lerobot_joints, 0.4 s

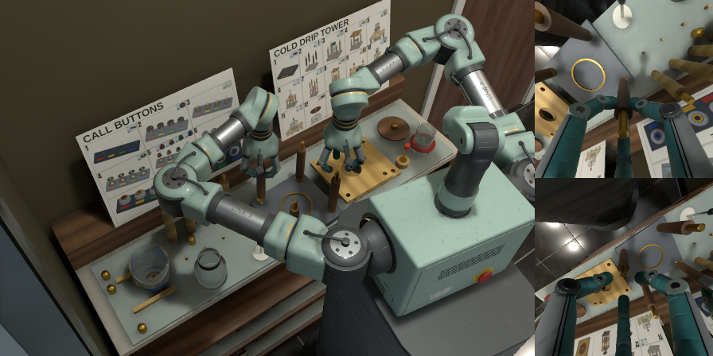R joints 110 8 -95 113 -102 97 -147, 358 41 245, 0 0 -100, 77 64 0, 36, tips 0 -26 146, 23 13 146, -23 13 147. L joints 91 45 -86 112 -127 116 124, 460 210 184, 0 0 -100, -9 100 0, 18, tips 0 16 146, 15 -9 146, -15 -8 146. Torso joints 332. Base. Camera -392 571 1345, 56 -25 -79, -41 -91 0
{"right_j1.pos": 110.5, "right_j2.pos": 7.6, "right_j3.pos": -95.2, "right_j4.pos": 112.7, "right_j5.pos": -101.5, "right_j6.pos": 96.5, "right_j7.pos": -146.6, "right_grip.pos": 26, "right_thumb_x.pos": 0.0, "right_thumb_y.pos": -26.4, "right_thumb_z.pos": 146.2, "right_index_x.pos": 22.7, "right_index_y.pos": 13.0, "right_index_z.pos": 146.3, "right_middle_x.pos": -22.7, "right_middle_y.pos": 12.7, "right_middle_z.pos": 146.5, "left_j1.pos": 90.6, "left_j2.pos": 44.7, "left_j3.pos": -85.7, "left_j4.pos": 112.2, "left_j5.pos": -126.7, "left_j6.pos": 115.6, "left_j7.pos": 124.1, "left_grip.pos": 13, "left_thumb_x.pos": 0.0, "left_thumb_y.pos": 16.4, "left_thumb_z.pos": 145.9, "left_index_x.pos": 15.2, "left_index_y.pos": -8.9, "left_index_z.pos": 146.3, "left_middle_x.pos": -14.6, "left_middle_y.pos": -8.2, "left_middle_z.pos": 146.3, "t1.pos": 331.6, "forward.pos": 0.0, "left.pos": 0.0, "turn_left.pos": 0.0}

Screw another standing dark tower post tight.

{"right_j1.pos": 108.6, "right_j2.pos": 7.4, "right_j3.pos": -96.5, "right_j4.pos": 113.6, "right_j5.pos": -103.4, "right_j6.pos": 95.1, "right_j7.pos": -145.0, "right_grip.pos": 26, "right_thumb_x.pos": 0.0, "right_thumb_y.pos": -26.3, "right_thumb_z.pos": 146.2, "right_index_x.pos": 22.6, "right_index_y.pos": 12.9, "right_index_z.pos": 146.3, "right_middle_x.pos": -22.7, "right_middle_y.pos": 12.8, "right_middle_z.pos": 146.5, "left_j1.pos": 90.0, "left_j2.pos": 44.4, "left_j3.pos": -85.8, "left_j4.pos": 112.0, "left_j5.pos": -127.1, "left_j6.pos": 115.1, "left_j7.pos": 124.3, "left_grip.pos": 14, "left_thumb_x.pos": 0.0, "left_thumb_y.pos": -9.8, "left_thumb_z.pos": 129.5, "left_index_x.pos": -18.9, "left_index_y.pos": 11.0, "left_index_z.pos": 117.3, "left_middle_x.pos": 19.4, "left_middle_y.pos": 11.7, "left_middle_z.pos": 117.3, "t1.pos": 331.6, "forward.pos": -0.1, "left.pos": 0.0, "turn_left.pos": 0.0}
